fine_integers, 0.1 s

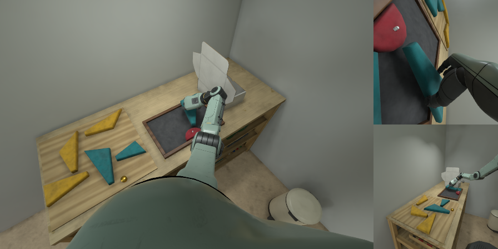R 761 -225 71, 56 -7 -82, 12 99 0, 53, tips 20 7 149, 20 105 150, 8 54 76, -14 52 68. Base. Camera 100 -20 857, 56 -15 -82, -27 -96 0
76079,-22502,7117,1558,25327,-516,5342,2001,728,14870,1955,10526,14989,794,5433,7560,-1426,5218,6760,0,0,0

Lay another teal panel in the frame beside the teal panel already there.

76086,-22514,6903,1567,25326,-522,3809,2047,2200,14850,2054,9062,14983,796,5393,7582,-1429,5226,6762,7,0,0
